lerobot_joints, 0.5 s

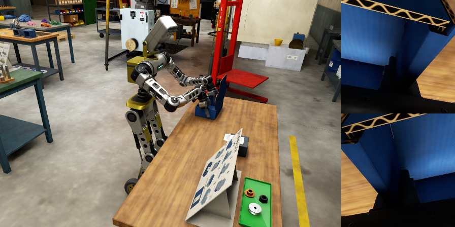R joints 59 13 -74 89 -145 89 72, 510 -11 32, 43 -2 -90, 6 100 0, 14. L joints 30 30 -29 102 29 -88 -153, 525 216 31, 46 -4 -89, 7 100 -1, 9. Torso joints 447. Base. Camera 766 -1634 887, -29 84 -47, 94 34 4
{"right_j1.pos": 59.2, "right_j2.pos": 12.9, "right_j3.pos": -73.6, "right_j4.pos": 89.1, "right_j5.pos": -144.6, "right_j6.pos": 89.3, "right_j7.pos": 71.8, "right_grip.pos": 13, "left_j1.pos": 29.6, "left_j2.pos": 30.0, "left_j3.pos": -28.6, "left_j4.pos": 102.2, "left_j5.pos": 29.0, "left_j6.pos": -87.9, "left_j7.pos": -152.7, "left_grip.pos": 8, "t1.pos": 446.6, "forward.pos": 0.0, "left.pos": 0.0, "turn_left.pos": 0.0}

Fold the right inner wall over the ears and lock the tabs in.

{"right_j1.pos": 59.2, "right_j2.pos": 13.0, "right_j3.pos": -74.2, "right_j4.pos": 89.9, "right_j5.pos": -146.0, "right_j6.pos": 89.1, "right_j7.pos": 72.3, "right_grip.pos": 4, "left_j1.pos": 29.8, "left_j2.pos": 29.9, "left_j3.pos": -28.8, "left_j4.pos": 101.4, "left_j5.pos": 29.0, "left_j6.pos": -88.1, "left_j7.pos": -152.9, "left_grip.pos": 0, "t1.pos": 446.4, "forward.pos": 0.0, "left.pos": 0.1, "turn_left.pos": 0.0}
